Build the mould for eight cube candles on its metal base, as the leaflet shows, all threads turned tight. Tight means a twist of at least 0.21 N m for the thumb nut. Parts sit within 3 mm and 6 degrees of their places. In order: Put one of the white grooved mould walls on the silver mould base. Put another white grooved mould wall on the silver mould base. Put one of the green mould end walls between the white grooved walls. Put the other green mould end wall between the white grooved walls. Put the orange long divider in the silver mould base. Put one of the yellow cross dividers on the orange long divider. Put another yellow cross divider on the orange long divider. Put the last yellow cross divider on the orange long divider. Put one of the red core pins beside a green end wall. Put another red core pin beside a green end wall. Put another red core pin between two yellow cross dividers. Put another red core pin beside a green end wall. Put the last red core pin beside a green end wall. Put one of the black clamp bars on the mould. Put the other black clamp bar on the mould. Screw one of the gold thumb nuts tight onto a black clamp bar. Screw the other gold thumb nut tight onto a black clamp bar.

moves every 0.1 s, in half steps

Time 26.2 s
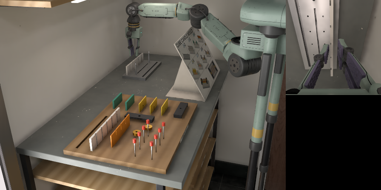C524 R479641717497600502407497536020e564585680

hold
hold
hold
B498504500
B492511500
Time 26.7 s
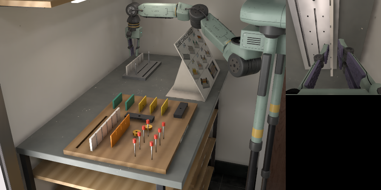C524 R479641717497600502407497536020e564585679

B486519500
B484522500
B487518500
hold
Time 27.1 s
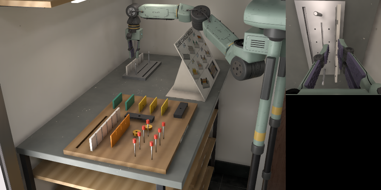C524 R480641706497600502407497536020e564585669

hold
hold
hold
hold
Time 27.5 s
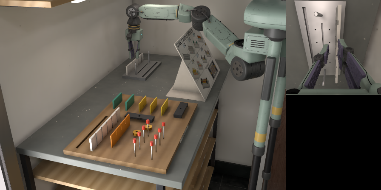C524 R480641707497600502407497536020e564585669

hold
hold
hold
hold
R500494494
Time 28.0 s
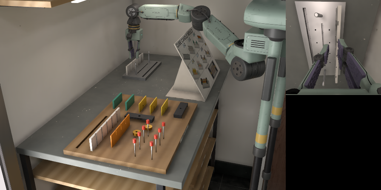C524 R480641706497600502407497536020e564585669

R496470476e502490496
R493438454e503482492
R494424444e505478490
R499444458e504484494
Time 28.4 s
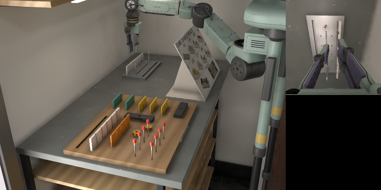C524 R479630698497600502407497536020e565581668

R500472480
hold
R498502498
hold
